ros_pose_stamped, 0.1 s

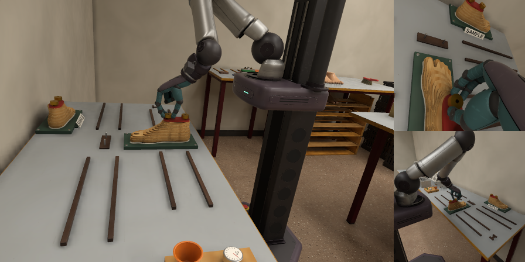R 427 98 104, -1 2 -100, 87 -49 -1, 17, tips 16 29 124, 24 61 125, 5 61 124, -10 43 56, -22 42 51. Base. Camera 561 948 378, -25 -90 -35, -97 23 10
pose: {position: {x: 0.4267, y: 0.0983, z: 0.1041}, orientation: {x: -0.863, y: -0.505, z: -0.001, w: 0.009}}
gripper: {position: 0.0166}
thumb: {thumb_x: 0.0161, thumb_y: 0.0291, thumb_z: 0.1236}
index: {index_x: 0.0242, index_y: 0.0608, index_z: 0.1249}
middle: {middle_x: 0.0053, middle_y: 0.0606, middle_z: 0.1242}
ring: {ring_x: -0.0098, ring_y: 0.0434, ring_z: 0.0555}
little: {little_x: -0.0222, little_y: 0.0423, little_z: 0.0506}
base: {forward: 0.0000, left: 0.0000, turn_left: 0.000}

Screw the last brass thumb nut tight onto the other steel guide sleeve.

pose: {position: {x: 0.4283, y: 0.0980, z: 0.1043}, orientation: {x: -0.980, y: -0.197, z: 0.001, w: 0.000}}
gripper: {position: 0.0018}
thumb: {thumb_x: 0.0179, thumb_y: 0.0553, thumb_z: 0.1138}
index: {index_x: 0.0217, index_y: 0.0472, index_z: 0.1202}
middle: {middle_x: 0.0052, middle_y: 0.0510, middle_z: 0.1201}
ring: {ring_x: -0.0099, ring_y: 0.0427, ring_z: 0.0556}
little: {little_x: -0.0217, little_y: 0.0419, little_z: 0.0510}
base: {forward: 0.0001, left: -0.0001, turn_left: 0.000}
